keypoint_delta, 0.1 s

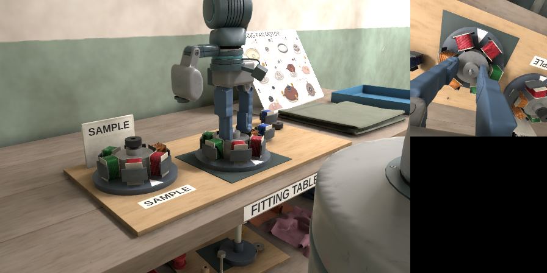R 44 220 709, 1 100 -1, -76 0 -66, 40. Camera 292, 0 31 95, 100 1 0

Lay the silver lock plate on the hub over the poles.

R497496498504501503496501496
